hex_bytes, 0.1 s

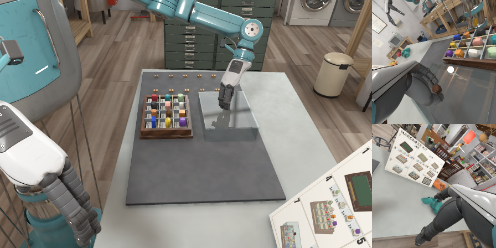R -151 290 207, 0 100 0, 86 0 -52, 96, tips 15 -12 123, 21 106 124, 4 106 125. L 144 498 757, 0 100 0, 44 0 90, 28, tips 15 -25 124, 22 -69 125, 4 -68 125. Base. Camera 584, 2 62 79, 100 -2 0

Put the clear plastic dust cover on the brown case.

800800800800800800000800800800800800800800800800800800800800800800BB28007AA8007F3839800800822800800800800
